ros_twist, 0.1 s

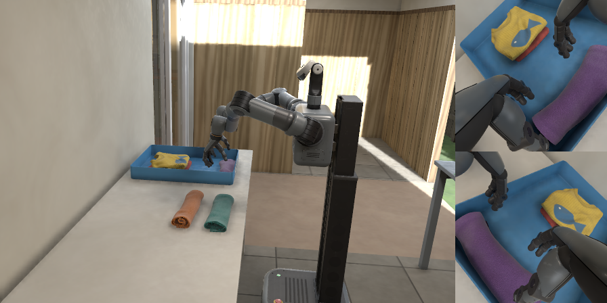R 520 -283 922, -42 -1 -91, 86 30 -40, 72, tips 17 2 124, 28 91 125, 6 91 125, -17 91 121. L 512 -113 921, -43 -2 -90, -88 23 41, 72, tips 17 -2 124, 28 -91 125, 6 -91 124, -17 -91 121. Base. Camera 215 1862 1605, 12 -95 -30, -99 -13 3

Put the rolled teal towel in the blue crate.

right_twist: {linear: {x: 0.002, y: 0.152, z: 0.055}, angular: {x: 0.03, y: -0.29, z: 0.00}}
right_gripper: {position: 0.078}
right_thumb: {thumb_x: 0.000, thumb_y: -0.011, thumb_z: 0.000}
right_index: {index_x: 0.001, index_y: 0.014, index_z: 0.000}
right_middle: {middle_x: 0.000, middle_y: 0.019, middle_z: 0.000}
right_ring: {ring_x: -0.001, ring_y: 0.019, ring_z: 0.000}
left_twist: {linear: {x: 0.009, y: 0.150, z: 0.058}, angular: {x: 0.03, y: -0.31, z: 0.02}}
left_gripper: {position: 0.078}
left_thumb: {thumb_x: 0.000, thumb_y: 0.018, thumb_z: 0.000}
left_index: {index_x: 0.001, index_y: -0.019, index_z: 0.000}
left_middle: {middle_x: 0.000, middle_y: -0.012, middle_z: 0.000}
left_ring: {ring_x: -0.001, ring_y: -0.012, ring_z: 0.000}
cmd_vel: {linear: {x: 0.000, y: 0.000}, angular: {z: 0.00}}
